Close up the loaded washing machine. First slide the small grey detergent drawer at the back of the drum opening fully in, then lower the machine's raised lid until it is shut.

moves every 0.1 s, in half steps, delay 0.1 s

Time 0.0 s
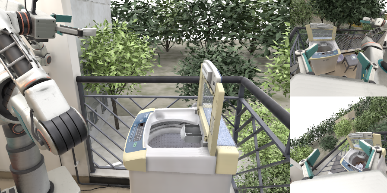C521 R447505445567507574570528434144e450563363 L373519548582529451449502414144e314565634

hold
R520502496498500502500
R547508490496502504500
R581520489493504507500
R606536493489506509486
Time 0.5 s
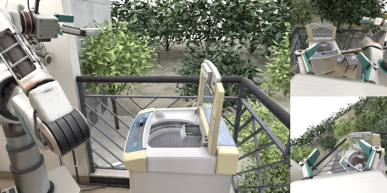C521 R451506444567509574569528434144e451564365 L373519548582529451449502414144e314565634

R615556505485508511500
R616574517483510515483
R609590529481512518500
R602600540479512518482
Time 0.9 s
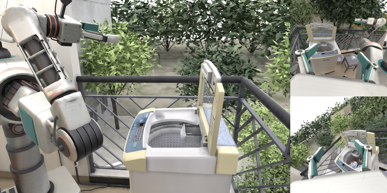C521 R468514445569519570565527429115e457573371 L373519548582529451449502414144e314565634

R592608547477512518500
R584612551476514520482
R577616556474514520500
R571618560474514522482e496496494
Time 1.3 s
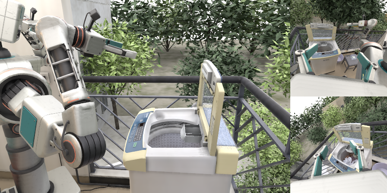C521 R483531452570534563558525422083e457581373 L373519548582529451449502414144e314565634

R565618563474514522500
R562620565474512522482
R555612560476512520500
R546598552479510518500e497438486
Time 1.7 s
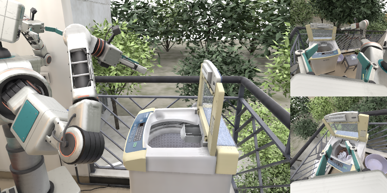C521 R494549462569551552549519415052e457579372 L373519548582529451449502414144e314565634

R540588545481510516500e508450499
R538586545483510515485e529482532
R542598553481510516500
R545610563479510518483e555520578
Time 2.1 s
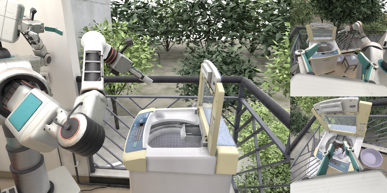C521 R501564469567562542543514411037e458572372 L373519548582529451449502414144e314565634

R546618566477510518500e550508576
R544620567477510518484e544500571
R544622567479510518500e540494569
R544624567481510516491e538494571
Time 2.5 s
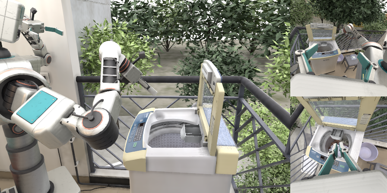C521 R508582480562573530537507407006e466574384 L373519548582529451449502414144e314565634

R544624567483508513500e534492567
R544624567487508511500e529494564
R543622565491504507500e523502560
R543624565e519518559
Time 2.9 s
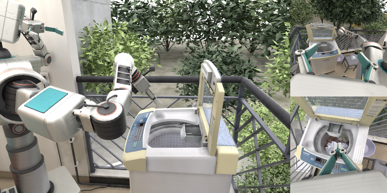C521 R514599489557579521532501405000e472573395 L373519548582529451449502414144e314565634

R543626565498502502500e517524555
R543628565
R543626563502500500500e511536557
R541626561e506542554
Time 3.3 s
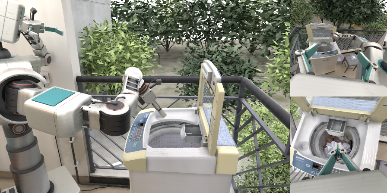C521 R522622501556581517531499405000e475576405 L373519548582529451449502414144e314565634

R543628559e505544558
R543628557e505536562
R544622551
R545608540
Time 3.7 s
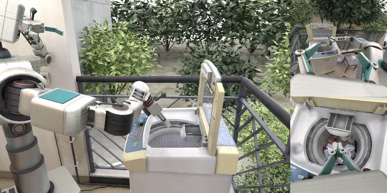C521 R528642510556581517531499405000e476582415 L373519548582529451449502414144e314565634

R544590526
R537568515
R525540506
hold
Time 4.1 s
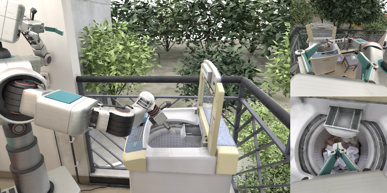C521 R535655515556581518531499405000e476588423 L373519548582529451449502414144e314565634

R504506500
hold
hold
hold
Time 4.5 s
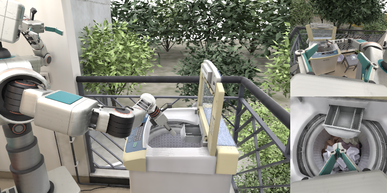C521 R536657515556581518531500405000e475590423 L373519548582529451449502414144e314565634

R516500499
R534500499
R548500498
R556500495
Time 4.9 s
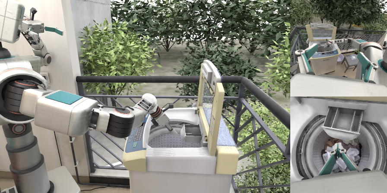C521 R538657515556581518531500405000e475590424 L373519548582529451449502414144e314565634

R562498493
R568498492
R577498490
R581500489
